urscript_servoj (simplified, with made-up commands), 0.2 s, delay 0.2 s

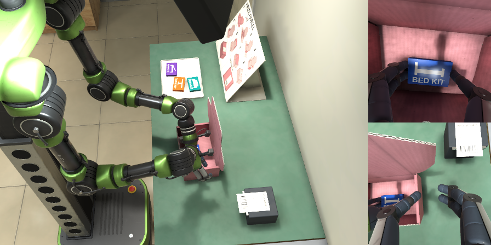R joints 2 -2 111 43 -88 81, 533 -153 137, 44 4 -90, 8 -100 0, 33, tips 0 -26 146, 12 25 146, -12 25 147. L joints -22 5 88 34 -70 108, 500 -5 26, 13 1 -99, 8 -100 0, 80, tips 0 48 145, 12 -48 147, -12 -49 146. Torso joints 698. Base. Camera 448 -878 1434, 1 59 -80, 100 -6 -3
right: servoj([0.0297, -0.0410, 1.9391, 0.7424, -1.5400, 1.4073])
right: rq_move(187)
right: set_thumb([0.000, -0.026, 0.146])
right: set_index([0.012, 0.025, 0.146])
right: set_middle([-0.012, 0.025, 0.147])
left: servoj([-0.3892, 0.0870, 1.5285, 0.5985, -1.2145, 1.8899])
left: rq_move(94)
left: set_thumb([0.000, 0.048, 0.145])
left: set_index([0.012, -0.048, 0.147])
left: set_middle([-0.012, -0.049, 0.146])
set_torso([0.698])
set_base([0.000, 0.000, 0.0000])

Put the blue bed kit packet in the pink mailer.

right: set_thumb([0.000, -0.026, 0.145])
right: set_index([0.012, 0.025, 0.147])
left: servoj([-0.3881, 0.0870, 1.5121, 0.6044, -1.1990, 1.8767])
left: rq_move(103)
left: set_thumb([0.000, 0.047, 0.145])
left: set_middle([-0.012, -0.048, 0.146])
set_base([0.000, 0.000, 0.0002])
